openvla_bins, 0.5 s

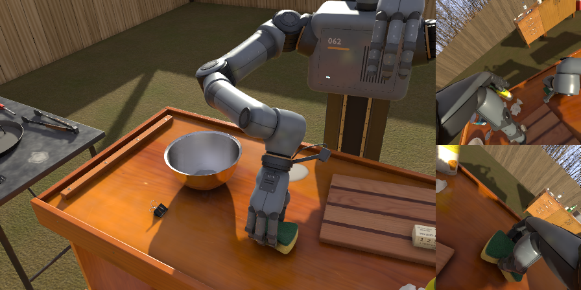R 119 184 840, 8 83 55, -47 52 -71, 38, tips 17 18 124, 26 73 125, 6 72 125, -15 69 121. L 289 -155 687, 7 83 56, 41 -54 74, 96, tips 17 13 122, 29 -106 123, 6 -107 125, -18 -107 121. Camera 670, -7 -83 -56

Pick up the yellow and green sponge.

145 73 156 129 138 134 69 128 126 128 128 130 128 128 128 128 128 128 128 128 128 128 128 128 128 255 128 128 128 128 128 128 128 128 128 128 128 128
